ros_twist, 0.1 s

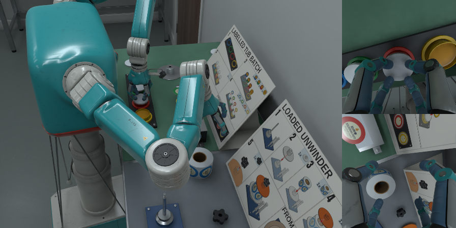R 384 -346 154, 31 -5 -95, 29 -95 14, 93, tips 0 -53 123, 53 0 123, 0 53 123, -53 0 123. L 239 -9 57, -1 0 -100, 35 -94 -1, 31, tips 0 23 122, 22 0 122, 0 -22 122, -22 0 121. Base. Camera -4 -1045 883, 26 71 -66, 95 -33 2

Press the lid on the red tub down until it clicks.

right_twist: {linear: {x: 0.000, y: 0.000, z: 0.000}, angular: {x: 0.00, y: 0.00, z: 0.00}}
right_gripper: {position: 0.093}
right_thumb: {thumb_x: 0.000, thumb_y: 0.000, thumb_z: 0.000}
right_index: {index_x: 0.000, index_y: 0.000, index_z: 0.000}
right_middle: {middle_x: 0.000, middle_y: 0.000, middle_z: 0.000}
right_ring: {ring_x: 0.000, ring_y: 0.000, ring_z: 0.000}
left_twist: {linear: {x: -0.001, y: 0.002, z: -0.005}, angular: {x: 0.00, y: 0.00, z: 0.00}}
left_gripper: {position: 0.000}
left_thumb: {thumb_x: 0.000, thumb_y: 0.043, thumb_z: 0.016}
left_index: {index_x: 0.055, index_y: 0.000, index_z: 0.020}
left_middle: {middle_x: 0.000, middle_y: -0.058, middle_z: 0.020}
left_ring: {ring_x: -0.055, ring_y: 0.000, ring_z: 0.020}
cmd_vel: {linear: {x: 0.000, y: 0.000}, angular: {z: 0.00}}
